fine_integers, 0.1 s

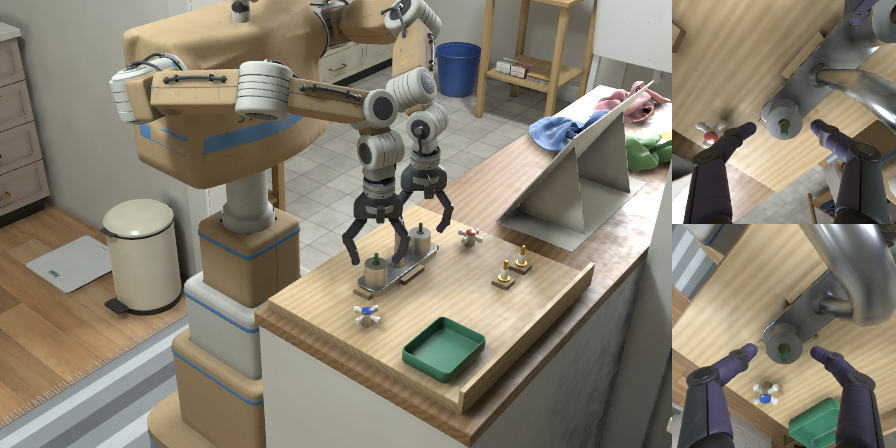R 449 -78 94, 0 0 -100, 71 71 0, 62, tips 0 -40 146, 0 39 146. L 449 72 94, 0 0 -100, -71 -70 0, 64, tips 0 40 146, 0 -41 147. Base. Camera 1218 -1111 960, -55 65 -52, 76 65 0
44857,-7797,9395,-12027,-28997,56,6207,0,-3956,14619,0,3910,14644,44936,7230,9430,-28962,12057,-30,6359,0,3952,14616,0,-4067,14705,0,0,0

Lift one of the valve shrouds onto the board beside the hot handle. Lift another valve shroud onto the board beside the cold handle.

44890,-7754,7821,-12032,-29017,26,5327,0,-3464,14620,0,3420,14644,44954,7135,7835,-28968,12064,-70,5466,0,3459,14616,0,-3569,14705,4,1,0
